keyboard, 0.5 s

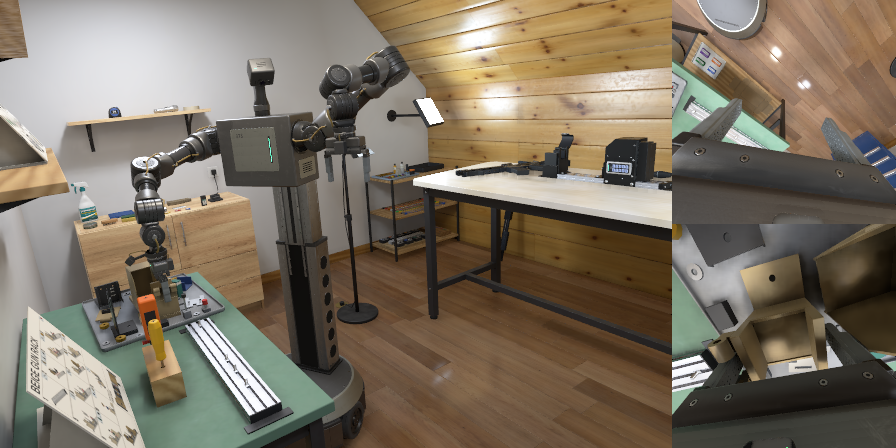R -639 595 1460, 0 100 0, -48 0 88, 104. L 15 245 1382, 0 100 0, 88 0 -47, 110. Base. Camera 1527, -2 27 96, 100 9 0

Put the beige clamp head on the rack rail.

R> x33
